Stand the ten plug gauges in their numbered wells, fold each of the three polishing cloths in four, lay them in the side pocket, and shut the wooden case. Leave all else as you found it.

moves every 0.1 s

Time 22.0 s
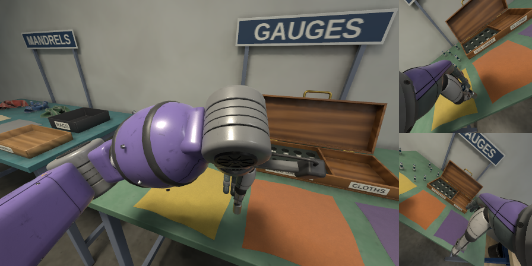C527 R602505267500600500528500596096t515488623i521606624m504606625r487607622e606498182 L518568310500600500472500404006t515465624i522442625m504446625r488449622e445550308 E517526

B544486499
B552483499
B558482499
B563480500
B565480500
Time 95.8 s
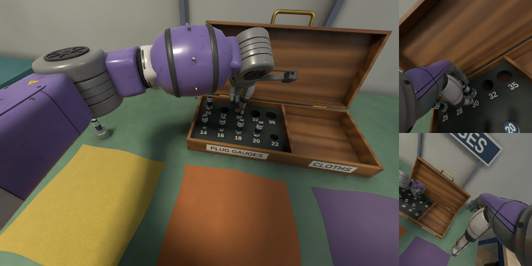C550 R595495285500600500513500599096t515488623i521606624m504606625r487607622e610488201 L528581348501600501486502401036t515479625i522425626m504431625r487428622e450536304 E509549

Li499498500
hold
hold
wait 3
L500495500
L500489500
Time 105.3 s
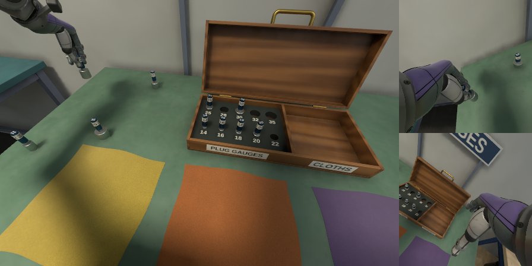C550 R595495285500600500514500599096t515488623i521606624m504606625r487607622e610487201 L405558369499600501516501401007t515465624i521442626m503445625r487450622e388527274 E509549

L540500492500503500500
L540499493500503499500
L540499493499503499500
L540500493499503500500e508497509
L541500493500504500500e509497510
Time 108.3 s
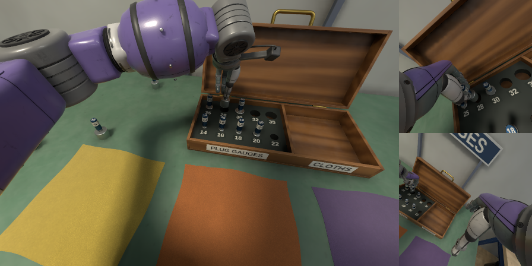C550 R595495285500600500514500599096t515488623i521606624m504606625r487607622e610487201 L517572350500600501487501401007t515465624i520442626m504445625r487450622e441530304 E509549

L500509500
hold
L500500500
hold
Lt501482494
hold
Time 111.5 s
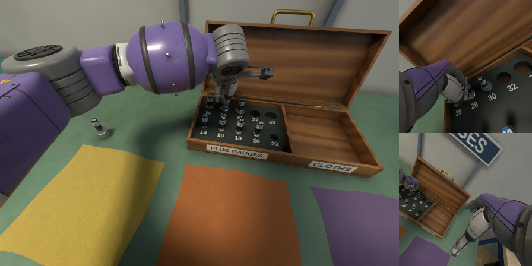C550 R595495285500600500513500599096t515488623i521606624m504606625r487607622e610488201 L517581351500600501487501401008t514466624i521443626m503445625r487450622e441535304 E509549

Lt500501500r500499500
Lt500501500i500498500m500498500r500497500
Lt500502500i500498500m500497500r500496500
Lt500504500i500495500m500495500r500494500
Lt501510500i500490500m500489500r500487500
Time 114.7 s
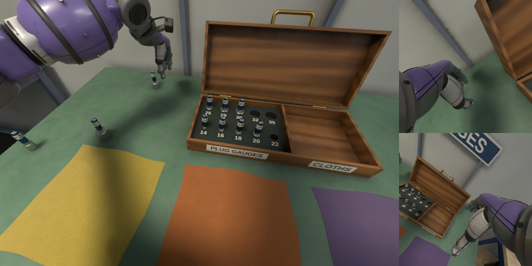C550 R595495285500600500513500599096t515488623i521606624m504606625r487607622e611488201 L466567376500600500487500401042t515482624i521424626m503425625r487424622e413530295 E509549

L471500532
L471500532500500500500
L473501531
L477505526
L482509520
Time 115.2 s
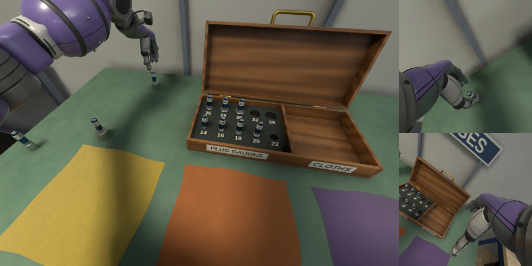C550 R595495285500600500514500599096t515488623i521606624m504606625r487607622e611488201 L451568391501600500486500401042t515482624i521424626m503425625r487424622e419530298 E509549

L489513512
L496514505e502502501
L499510501
L499504500
hold
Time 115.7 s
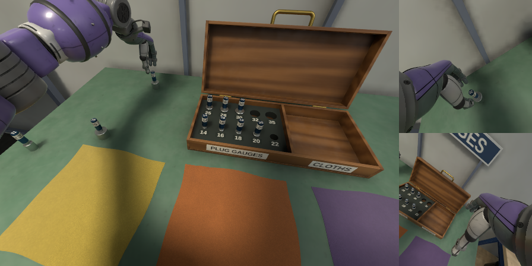C550 R595495285500600500513500599096t515488623i521606624m504606625r487607622e611488201 L449573393500600500487500401042t515482624i521424626m503425625r487424622e421531299 E509549

hold
hold
L501503500
L501506500
L501509500
L501512499
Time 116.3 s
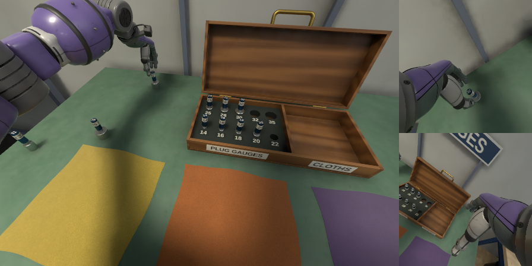C550 R595495285500600500513500599096t515488623i521606624m504606625r487607622e610488201 L450576393500600500487500401042t515482624i521424626m503425625r487424622e421532299 E509549

L501515499
L501516500
L501514500
L500510500
L500505500
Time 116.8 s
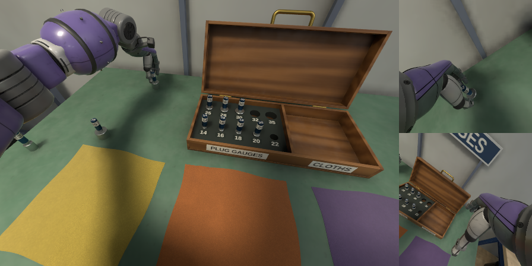C550 R595495285500600500513500599096t515488623i521606624m504606625r487607622e610488201 L450583393500600500487500401042t515482624i521424626m503425625r487424622e421536299 E509549

L500502500
hold
Lt500496500i500504500m501503500r500504500
Lt500494500i500506500m501505500r500506500
Li500506500m500505500r500506500
Lt500495500i500507500m500505500r500506500
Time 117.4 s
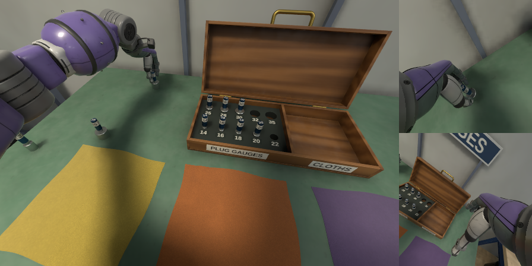C550 R595495285500600500513500599096t515488623i521606624m504606625r487607622e610488201 L450583393500600500487500401033t515477624i521430626m504429625r487429622e421536299 E509549

Lt500496500i500507500m500505500r500506500
Lt500496500i500507500m500505500r500506500
Lt500496500i500507500m500505500r500506500
Lt500496500i500507500m500505500r500506500
Lt500495500i500507500m500505500r500506500
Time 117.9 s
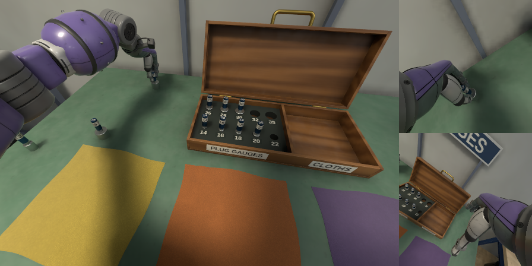C550 R595495285500600500513500599096t515488623i521606624m504606625r487607622e610488201 L450583393500600500487500401018t515471624i521440626m504437625r487439622e421536299 E509549

Lt500495500i500502499m500505500r500506499
Lt500495500m500505500r500506499
Lt500500499i500499499m500505500r500506500
Lt500501500m500506500r500505500
Lt500497500i500501500m500501500r500502500
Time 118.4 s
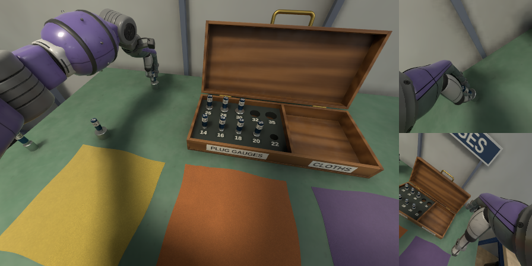C550 R595495285500600500513500599096t515488623i521606624m504606625r487607622e610488201 L450583393500600500487500401012t515469624i521441625m504444626r487448622e421536299 E509549

Lt501489498i500505499m500501499
Lt501485496i500507498m500501498
Lt501488496i500506498
Lt501488496i499507497m500504498
Lt501487496i499509497m500505498
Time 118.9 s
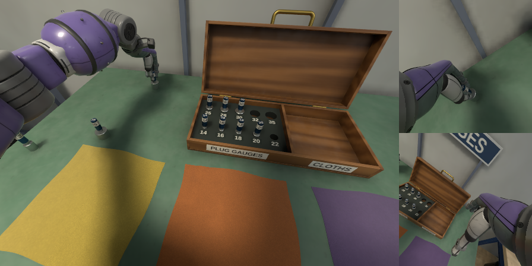C550 R595495285500600500513500599096t515488623i521606624m504606625r487607622e610488201 L450583393500600500487500401008t515465624i521441626m504443625r487448622e421536299 E509549

hold
hold
L500496500
L500491500
L500484500t501486495i499510496
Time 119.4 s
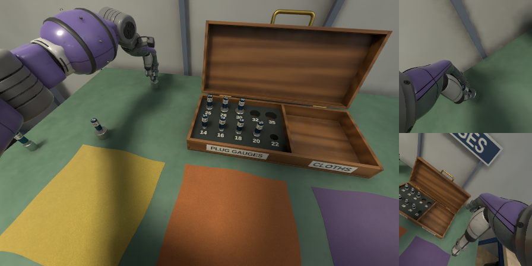C550 R595495285500600500513500599096t515488623i521606624m504606625r487607622e611488201 L450581393500600500487500401008t515465624i521441626m503444625r487448622e421535299 E509549

L500478500t501487495i499509496
L500470500t501486495i499510496
L501466500t502484495i499511496
L502462499t502483494i499512496m501505498
L504463495t502482493m501505497
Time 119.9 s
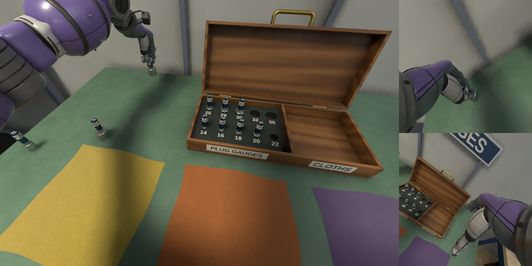C550 R595495285500600500513500599096t515488623i521606624m504606625r487607622e611488201 L450566393500600500487500401007t515465624i521441625m504444625r487448622e421529299 E509549

L512472485i499513495e490486495
L519484476
L524494471
L526498470500500500500
L527500469
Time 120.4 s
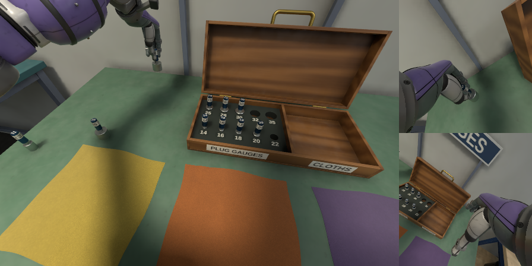C550 R595495285500600500513500599096t515488623i521606624m504606625r487607622e611488201 L461558381500600501487501401007t515464624i521441625m504444625r487448622e415525296 E509549

L526500469
L526500469
L526499469500500499500e495498497
L527499470e500496500
L528499470
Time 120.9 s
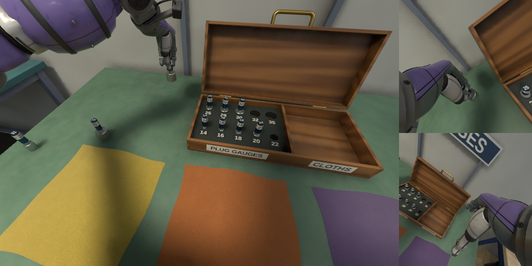C550 R595495285500600500513500599096t515488623i521606624m504606625r487607622e610488201 L473558366501600502487502401007t515464624i521441625m504444625r487448622e412525295 E509549

L530500473500501500500
L531499477
L535500483
L539500488500500500500e527497511
L540500492e531495511
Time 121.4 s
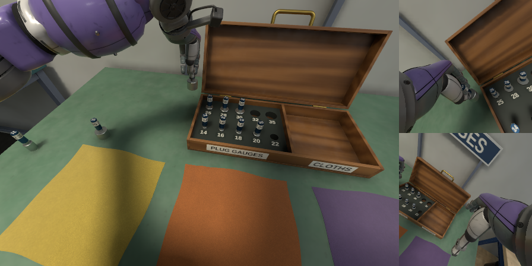C550 R595495285500600500514500599096t515488623i521606624m504606625r487607622e610487201 L493558354501600502486502401007t515464624i521441625m504444625r487448622e421525299 E509549

L539499493e530495509
L540499492
L539499492
L540499492t501483494i499514495
L539499493501500499500
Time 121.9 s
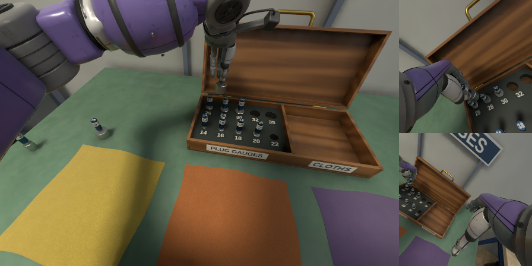C550 R595496285500600500514500599096t515488623i521606624m504606625r487607622e610488201 L512558351500600502486502401007t515464624i521441625m504444625r487448622e439523304 E509549

L540499492e535496502
L539500492e534496500
L540500492e536495498
L538503493501500500500
L531512494
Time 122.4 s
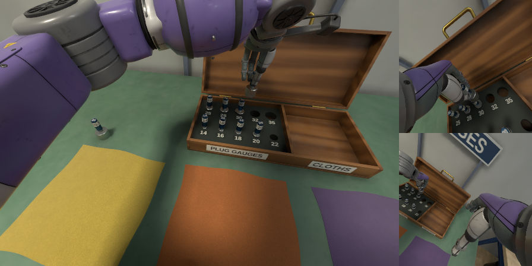C550 R595496285500600500513500599096t515488623i521606624m504606625r487607622e611488201 L535559347501600503486503401007t515465624i520442626m504444625r487448622e458522304 E509549

L522524495
L510527498
L503526500
L500520500
L500515500
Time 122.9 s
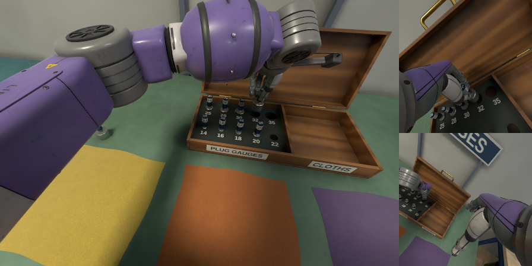C550 R595496285500600500513500599096t515488623i521606624m504606625r487607622e611488201 L541572346501600503486503401007t515465624i520442626m504444625r487448622e463529303 E509549

L500508500
L499503500
hold
hold
hold
L501500500
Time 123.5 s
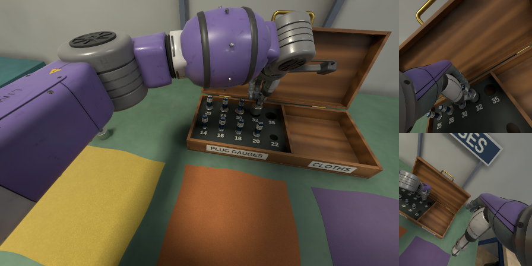C550 R595496285500600500513500599096t515488623i521606624m504606625r487607622e611488201 L541574346501600503486504401007t515465624i520442626m504444625r487448622e463531303 E509549

hold
L501501499
L500502499
L500503499
L500504500
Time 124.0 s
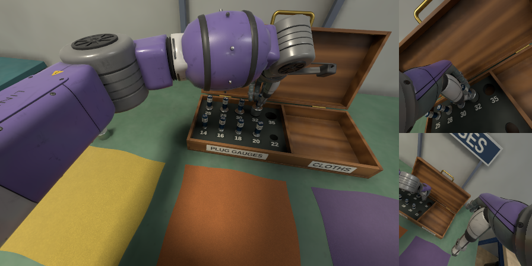C550 R595496285500600500513500599096t515488623i521606624m504606625r487607622e611488201 L542575346501600503486504401007t514465624i520442626m504444625r487448622e463531303 E509549

L500505500
L500505500
L500504500
L500504500
L500505500
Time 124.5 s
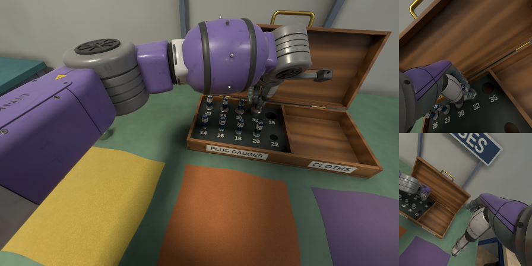C550 R595496285500600500513500599096t515488623i521606624m504606625r487607622e611488201 L542578346501600504486504401007t514465624i520442626m504444625r487448622e463533303 E509549

L500505500e499500500
L500505500e499500500
L500504500
L500504500
L500505500
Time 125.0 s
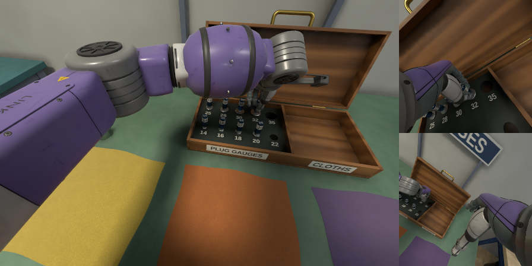C550 R595496285500600500513500599096t515488623i521606624m504606625r487607622e611488201 L542581346501600504486504401007t514465624i520442626m504444625r487448622e463534303 E509549

L500505500
Lt503483494i500514494m500505498
L500499500
hold
hold
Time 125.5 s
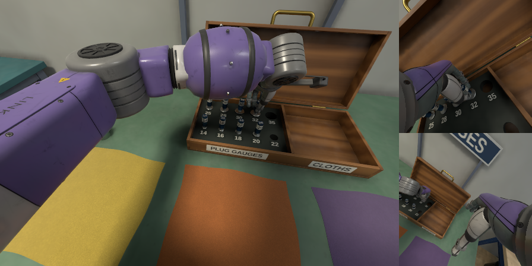C550 R595496285500600500513500599096t515488623i521606624m504606625r487607622e611488201 L542581346501600503486504401007t515465624i522442625m503444625r487448622e463534303 E509549

hold
hold
hold
L500500499t502490497i499508497m501502499
Lt500499500i500501500m500501500
L500500500t500501500i500499500m500499500r500499500
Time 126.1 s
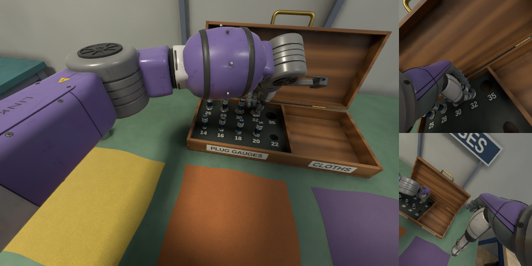C550 R595496285500600500513500599096t515488623i521606624m504606625r487607622e611488201 L542581346501600504486504401008t515466624i522442625m504444625r487448622e463534303 E509549

Lt500501500i500498500m500498500r500498500
Lt500502500i500498500m500498500r500497500
Lt500502500i500498500m500497500r500496500
Lt501507500i500493500m500491500r500492499
Lt501512500i499487500m500486500r500482500
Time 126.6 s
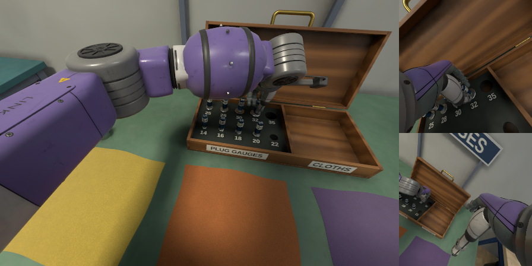C550 R595496285500600500513500599096t515488623i521606624m504606625r487607622e611488201 L542581346501600504486504401021t515471624i522436625m503436625r487441621e463534303 E509549

Lt501512500i499487500m500486500r501485500
Lt500508500r501489501
Lr500494500
hold
hold
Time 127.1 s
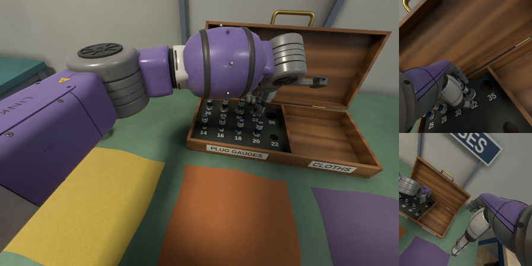C550 R595496285500600500513500599096t515488623i521606624m504606625r487607622e611488201 L542581346501600503486504401042t515482624i521425625m504425625r487425621e463534303 E509549

Lm501500500r500499500
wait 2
L500495500
L500489500
L500481500
L498476500
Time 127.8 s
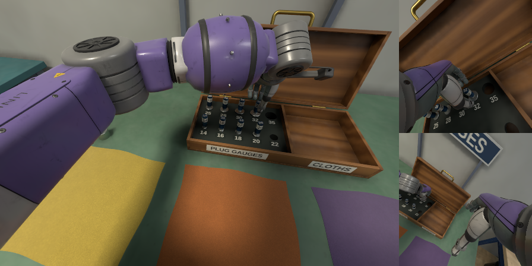C550 R595496285500600500513500599096t515488623i521606624m504606625r487607622e611488201 L542575346501600504486504401042t515482624i521425625m504425625r487424621e463532303 E509549

L490473498
L479475497
L467484495e467491504
L459495494499500500500e459496503
L454500493e456500501
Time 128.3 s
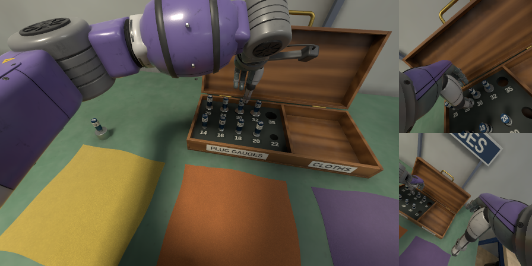C550 R595496285500600500513500599096t515488623i521606624m504606625r487607622e611488201 L526567343501600504486504401042t515482624i521425625m504425625r487424621e450527305 E509549

L454500493e456502498
L454500493499500501500e457502495
L455501493e456501492
L455501493e456501489
L454501493e455501486
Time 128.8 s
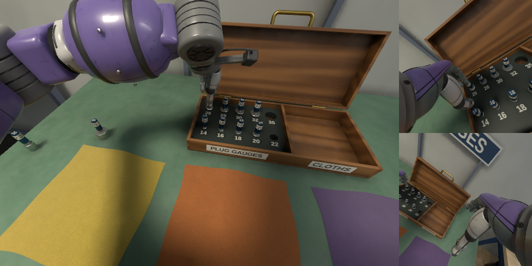C550 R595496285500600500513500599096t515488623i521606624m504606625r487607622e611488201 L502567339501600503486503401042t515482624i521425625m504425625r487424621e425529301 E509549

L455500493
L454500493
L455500493498500500500
L455501493
L455500493
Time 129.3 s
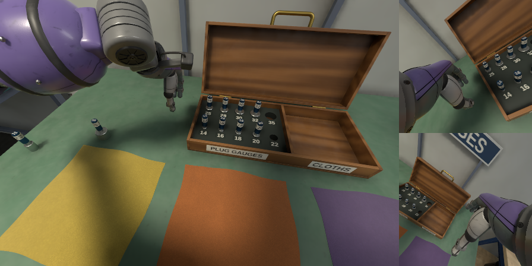C550 R595496285500600500513500599096t515488623i521606624m504606625r487607622e611488201 L477567335501600502486502401042t515482624i521425625m504425625r487424621e403530289 E509549

L455500493e464498470
L455500493499500501500e466496468
L455500494e467497465
L455500494
L455500493
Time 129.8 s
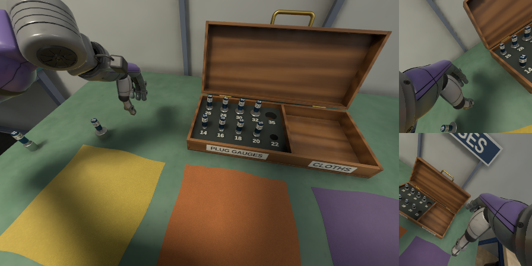C550 R595496285500600500513500599096t515488623i521606624m504606625r487607622e611488201 L453567331501600501486501401042t515482624i521425625m504425625r487424621e385529271 E509549

L456500493
L454500493
L454500493
L455500493499499501500
L461504494
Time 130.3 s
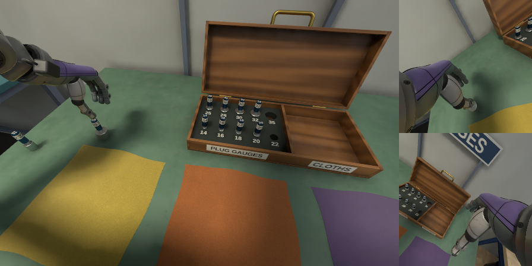C550 R595496285500600500513500599096t515488623i521606624m504606625r487607622e611488201 L429567327500600500487500401042t515482624i521425625m504425625r487424621e374528249 E509549

L470510496499500500500
L482514497
L492514499
L498510500
L500505500
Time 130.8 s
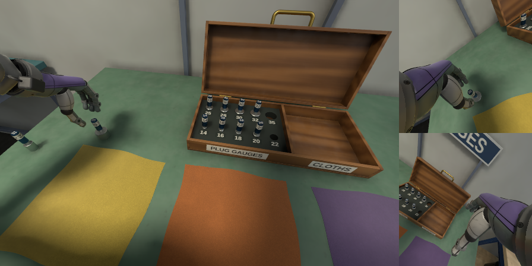C550 R595496285500600500513500599096t515488623i521606624m504606625r487607622e611488201 L423573325500600500487500401042t515482624i521425625m504425625r487424621e372528242 E509549

L500502500
hold
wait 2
L500502500
L500506501
L500510502
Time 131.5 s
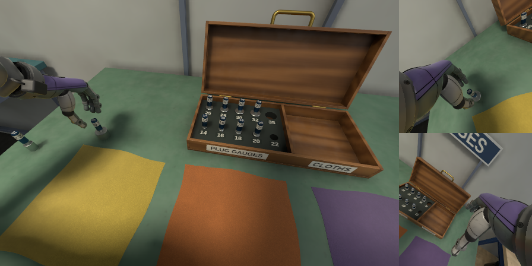C550 R595496285500600500513500599096t515488623i521606624m504606625r487607622e611488201 L423574326500600500487500401042t515482624i521425625m504425625r487424621e373528242 E509549

L500512502
L500514501
L499515501
L500513500
L500510500
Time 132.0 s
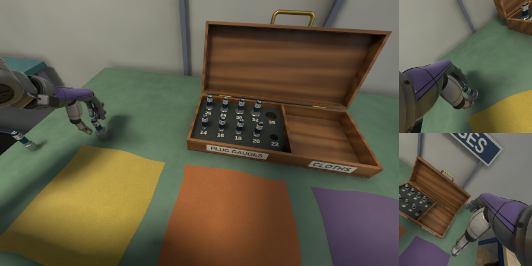C550 R595496285500600500513500599096t515488623i521606624m504606625r487607622e611488201 L422581326500600500487500401042t515482624i521425625m504425625r487424621e373529243 E509549

L500505500
L500502500
hold
hold
Lt500497500i500503500m500502500r500503500
Lt500495500i500505500m500505500r500505500
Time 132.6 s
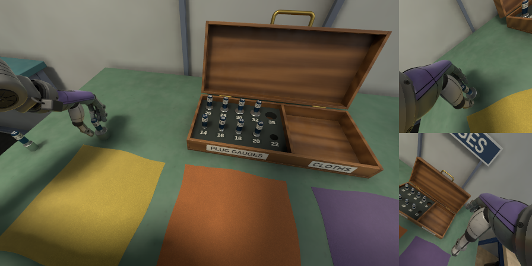C550 R595496285500600500513500599096t515488623i521606624m504606625r487607622e611488201 L423583326500600500487500401040t515480624i521426625m504426625r487426621e373529243 E509549

Lt500495500i500505500
Lt500496500i500505500m500505500r500505500
Lt500496500i500505500m500505500r500505500
Lt500496500i500505500m500505500r500505500
Lt500496500i500505500m500505500r500505500
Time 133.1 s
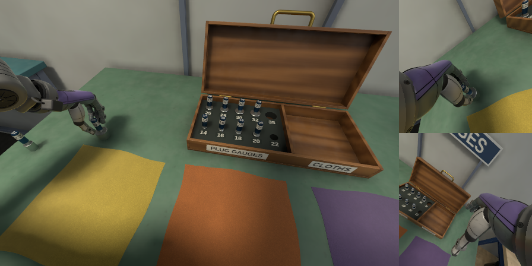C550 R595496285500600500513500599096t515488623i521606624m504606625r487607622e611488201 L423583326500600500487500401025t515474624i521434626m504434625r487434621e373529243 E509549

Lt500496500i500505500m500505500r500505500
Lt500496500i500505500m500505500r500505500
Lt500495500i500506500m500505500r500505500
Lt500495500i500506500m500505500r500505500
Lt500495500i500500499m500505500r500505500
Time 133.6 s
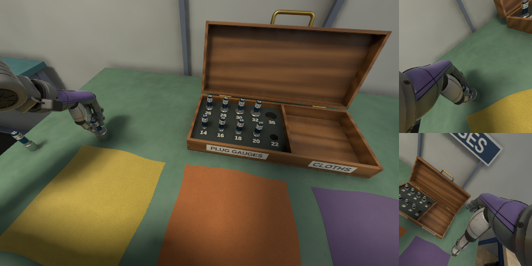C550 R595496285500600500513500599096t515488623i521606624m504606625r487607622e611488201 L423583326500600500487500401012t515468625i521441626m504442625r487442622e373529243 E509549

Lt499500500m500505500r500505500
Lm500505500r500505500
Lt500495499i500503500m500501500
Lt501488497i499507499m500501498
Lm500501498
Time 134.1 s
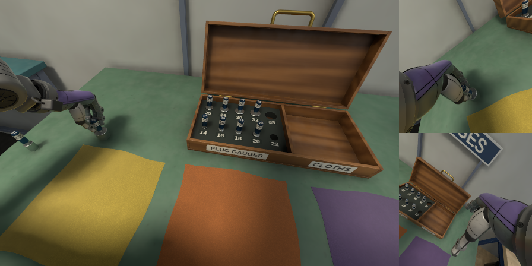C550 R595496285500600500513500599096t515488623i521606624m504606625r487607622e611488201 L423583326500600500487500401009t515466625i521440626m504444625r487447622e373529243 E509549

Lt501488496i499506498m500503498
Lt501487496i500508497
Lt501487496i500509497
hold
hold
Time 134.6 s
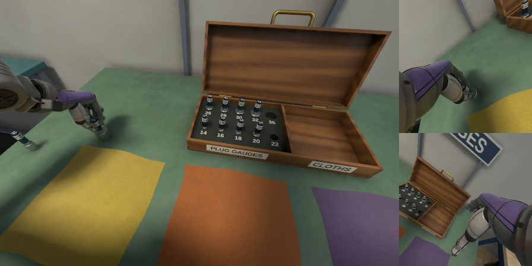C550 R595496285500600500513500599096t515488623i521606624m504606625r487607622e611488201 L423583326500600500487500401008t515465624i521441625m504445625r487448622e373529243 E509549

L500496500
L500491500
L500484500t502486495
L500478500t502487496
L500470500t502486495i499511496m500504498
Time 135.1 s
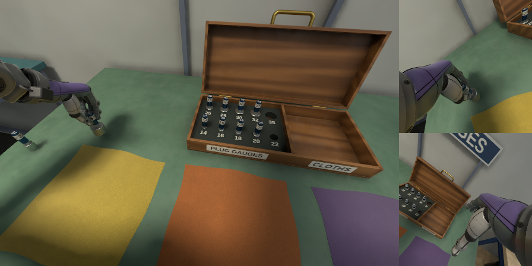C550 R595496285500600500513500599096t515488623i521606624m504606625r487607622e611488201 L423576326500600500487500401007t515465624i522440626m504445625r487448622e373528242 E509549

L501465501t502484494i499512495
L504461501t503482493i499513495m500505498
L509462501
L521473502t503483494
L533486504500501500500i498514495m501503499e509498529
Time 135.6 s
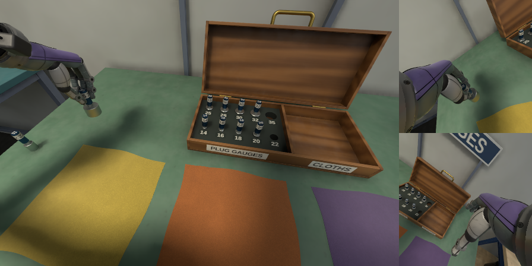C550 R595496285500600500513500599096t515488623i521606624m504606625r487607622e611488201 L429559327500600500487500401006t514464624i522440625m504446624r487448622e374527248 E509549

L541495505e512498534
L542499506500501500500e514498535
L542500505500501500500e516499535
L542499505501502500500
L541499505
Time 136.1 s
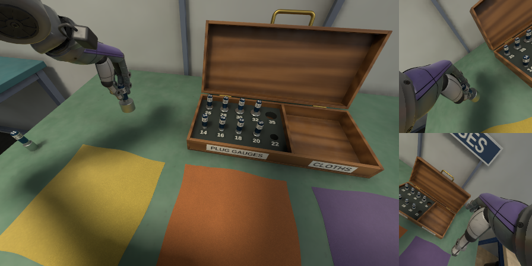C550 R595495285500600500514500599096t515488623i521606624m504606625r487607622e610488201 L451558330500600501484501401006t515464624i521440626m504446625r487448622e382526266 E509549

L541499504500501500500
L543499504500501500500
L542499505
L541500505500501499500
L542500505500502499500e532495527
